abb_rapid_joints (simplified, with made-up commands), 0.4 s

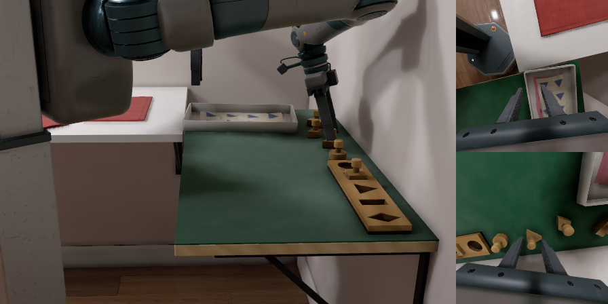R joints 100 29 -116 100 -99 78 -51, 651 -212 41, 16 -25 -95, 84 54 0, 48. L joints 99 37 -92 126 -83 89 -133, 472 137 147, 0 0 -100, 67 74 0, 48. Torso joints 623. Base. Camera -432 -1085 466, 60 72 -33, 77 -64 1
T_ROB_R: MoveAbsJ [100.4,29.3,-116.3,99.9,-98.9,78.1,-51.1], v10, fine, tool0;
T_ROB_R: g_MoveTo 47.9;
T_ROB_L: MoveAbsJ [98.8,37.0,-92.1,126.1,-82.8,88.7,-133.3], v10, fine, tool0;
T_ROB_L: g_MoveTo 47.8;
Set_torso [623.4];
Set_base [0.0,0.0,0.0];

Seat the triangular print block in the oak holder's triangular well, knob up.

T_ROB_R: MoveAbsJ [100.4,29.4,-116.3,99.9,-98.9,78.1,-51.1], v10, fine, tool0;
T_ROB_R: g_MoveTo 0.0;
